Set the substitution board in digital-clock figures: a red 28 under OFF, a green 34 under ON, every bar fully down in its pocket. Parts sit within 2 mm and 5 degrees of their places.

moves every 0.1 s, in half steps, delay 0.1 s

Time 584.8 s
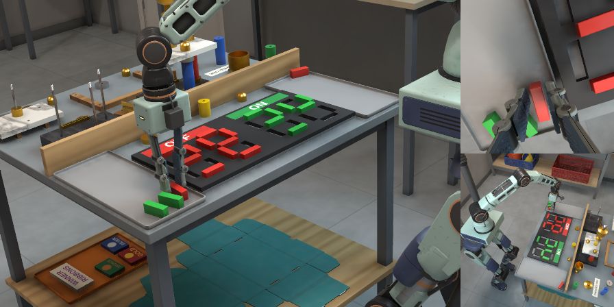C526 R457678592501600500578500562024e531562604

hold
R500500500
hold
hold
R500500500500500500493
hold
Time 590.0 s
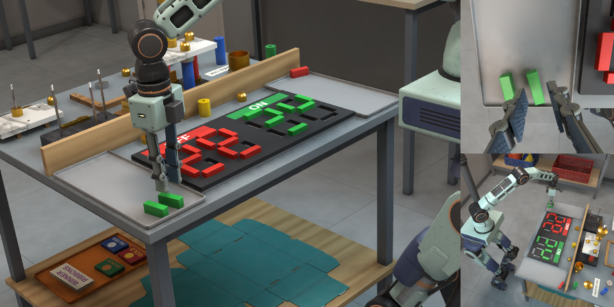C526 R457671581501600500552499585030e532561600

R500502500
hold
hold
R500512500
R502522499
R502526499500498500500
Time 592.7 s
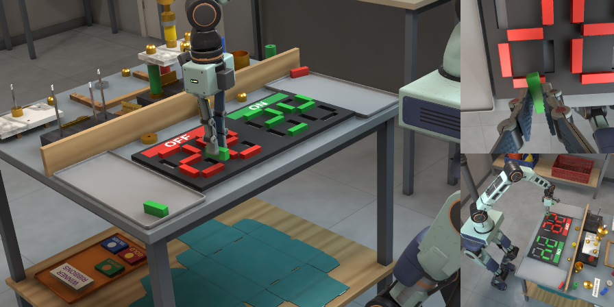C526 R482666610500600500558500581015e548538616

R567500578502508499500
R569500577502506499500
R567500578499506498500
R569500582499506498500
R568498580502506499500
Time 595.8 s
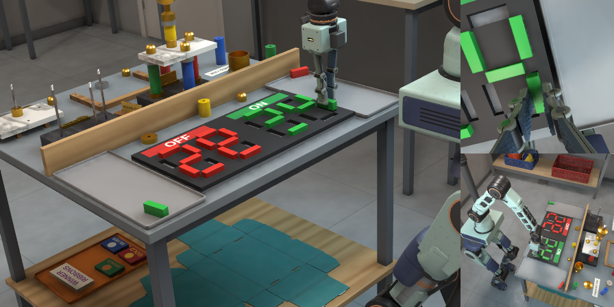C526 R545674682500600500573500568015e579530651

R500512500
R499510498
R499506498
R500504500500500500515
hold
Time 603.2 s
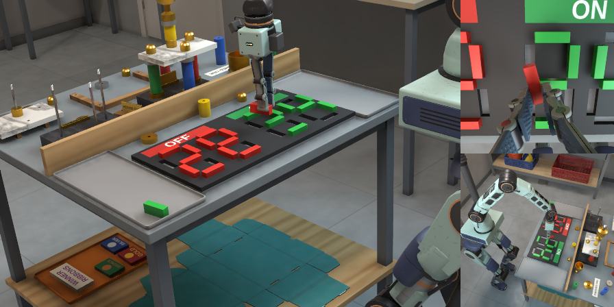C526 R507666658501600501555499583015e564532641

R473504408498528501500
R475508421498524501500
R481512442498518501500
R486516460498512501500
R492516480
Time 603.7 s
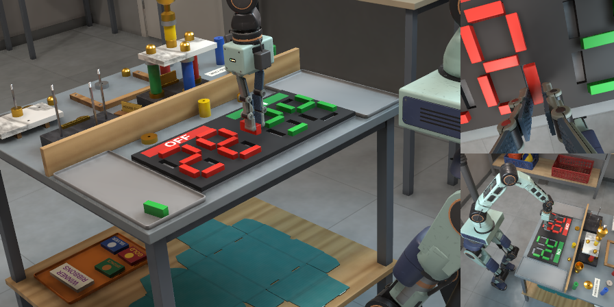C526 R501668637500600500572500569015e558532628

R497514495
hold
hold
hold
R500500500
R500504500
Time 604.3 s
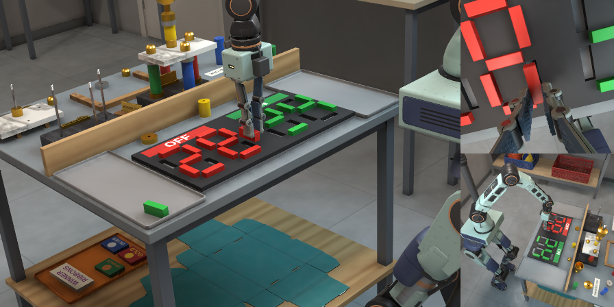C526 R500670635500600499573500568015e556534628

R502510499
R500512500
R500512500
R500510500
R500510500
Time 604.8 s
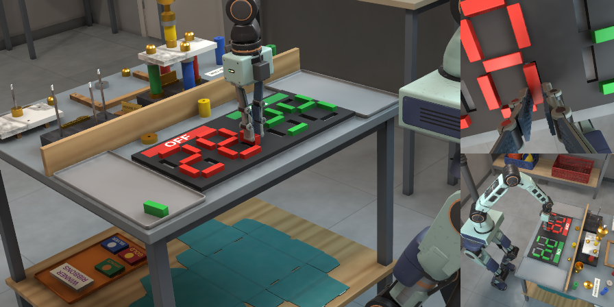C526 R500673635500600499573500568015e555535628

R500510500
R500510500
R500510500
R499512498
R499510498
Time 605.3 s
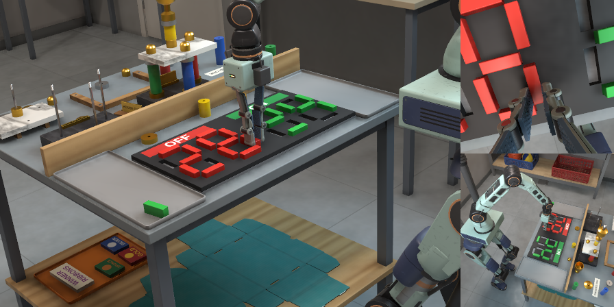C526 R500676635500600499573500568015e553536628

R499506498500498500515
hold
R500502500500500500500
hold
hold
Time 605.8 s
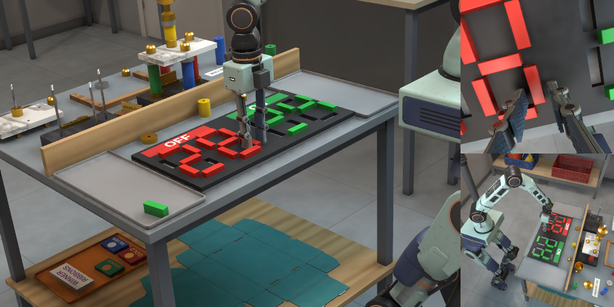C526 R500677635500600500573500569030e552537628

hold
R499478498
R495458494
R479458473500496500500
R460470449500494500500
R445484432500494500500
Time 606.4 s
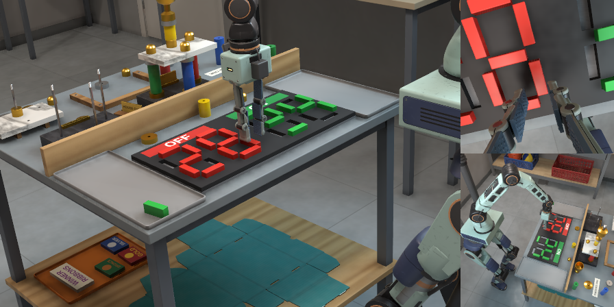C526 R498670633500600499572500569031e555534626

R437492420500494500500
R435500417500494500500
R436502418500492500500
R437500420500492500500
R437500420500494500500
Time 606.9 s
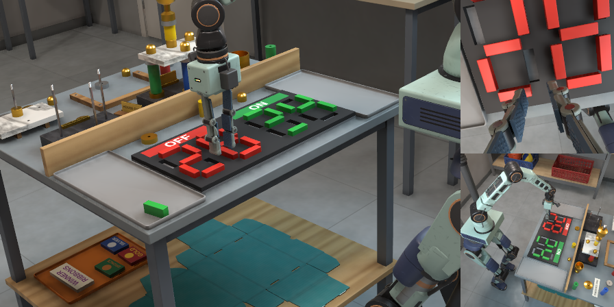C526 R481668612501600500567500574031e546540616

R436502418501494502500
R436502418501492502500
R437500420498492501500
R437502420498494501500
R443504428501494502500
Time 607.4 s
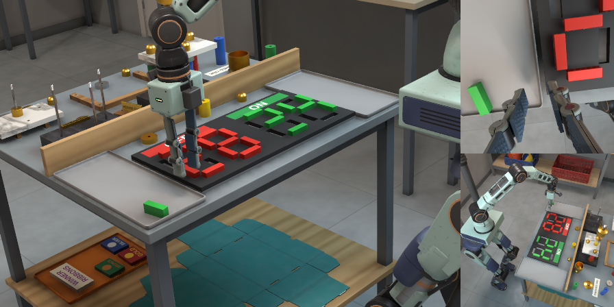C526 R464668590501600500562499578031e536553605

R449506436501494502500
R458510449499496503500
R469514462498496501500
R482514478
R491512491
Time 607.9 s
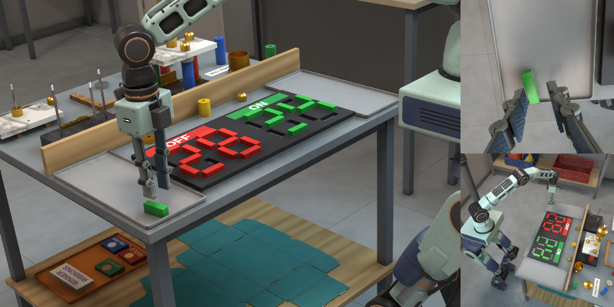C526 R451670574501600500559499581031e529568595

hold
hold
R500500500
hold
R500502500
R502512499
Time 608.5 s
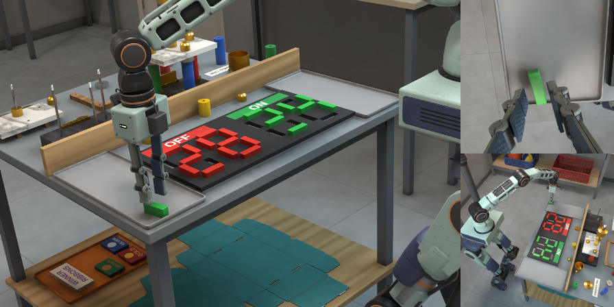C526 R450672573501600500558500581031e528570594

R502522499
R500526500
R500522500500500500479
R500514500
R500506500
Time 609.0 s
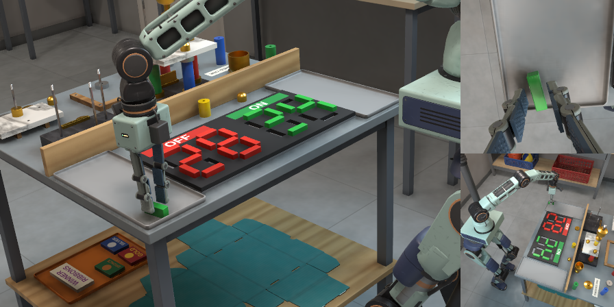C526 R450676572501600500558499581031e528573594

hold
hold
hold
R500500500500500500493
hold
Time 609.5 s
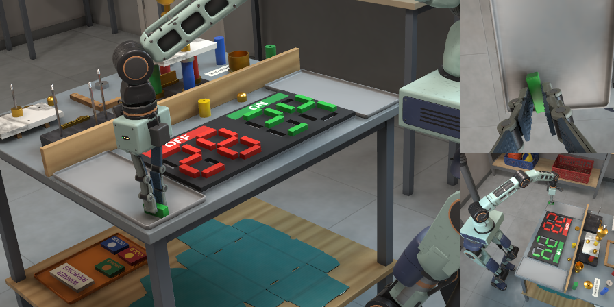C526 R450678572501600500558500581015e527573594

hold
R500478500
R502456504
R518444522500502500500
R536452544500504500500e526426538
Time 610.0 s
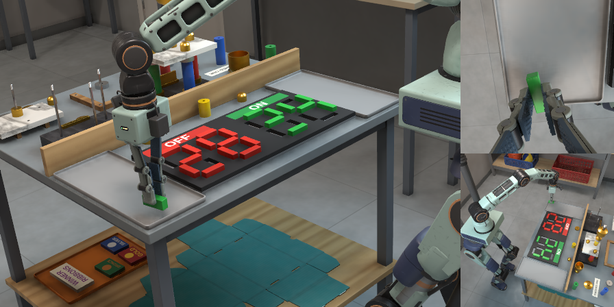C526 R451672573500600500558500581015e528570594

R554468566500504500500
R565488579499504498500
R570498583499506498500
R570498583501506497500
R571498585502506499500
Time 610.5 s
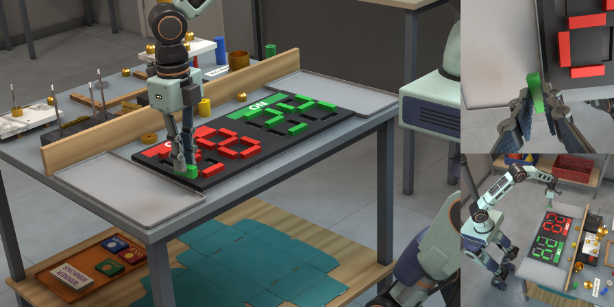C526 R465666590500600499562501579015e538550606

R569500586500506500500
R569500586499506498500
R571500585501504497500
R570500583502504499500
R571500585502506499500
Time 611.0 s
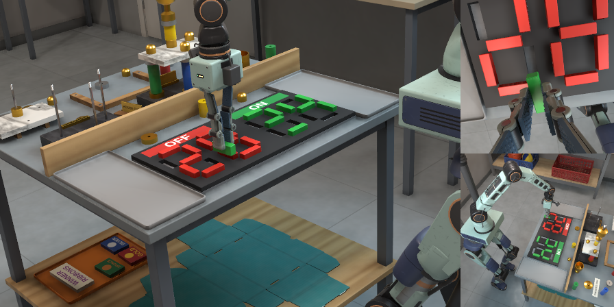C526 R486666616500600500566500575015e549537618

R569500586499506498500
R569500586499506498500
R568498584
R571498585502506499500
R570500583502506499500
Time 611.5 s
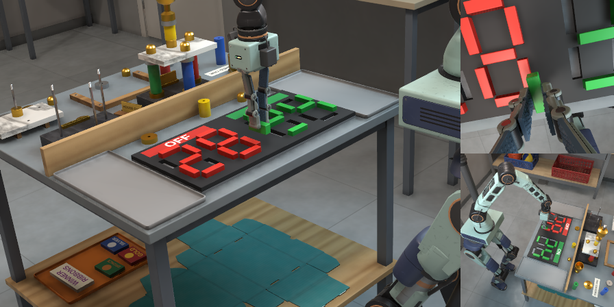C526 R505666639499600499570501572015e561530628

R568502584500506500500
R563504578
R555506568502504499500
R542510551502504499500
R530516536
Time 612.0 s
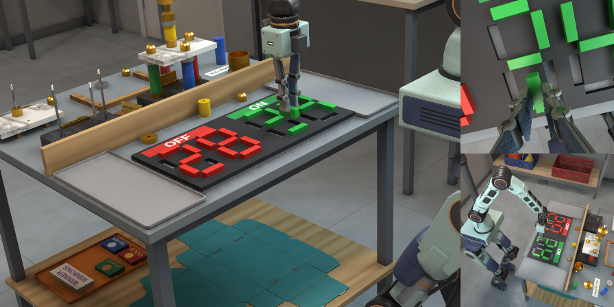C526 R522667660499600500573501568015e570527637

R515518520
R505514506
R500508500
hold
hold
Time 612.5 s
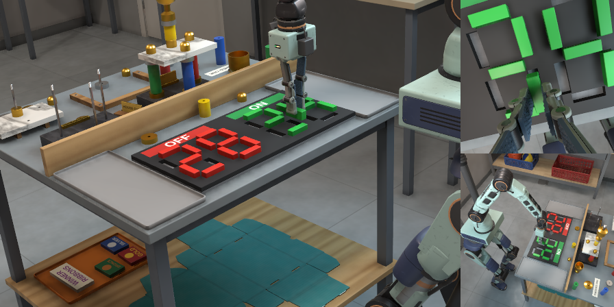C526 R525670663500600500573500568015e570529641

hold
R499502498
R497506499
R498510501
R500510500
R500510500
R500512500
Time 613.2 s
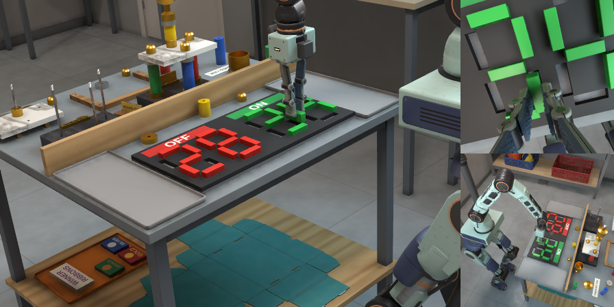C526 R525672663500600500573500568015e569530641

R500512500
R500510500
R500510500
R500512500
R500510500
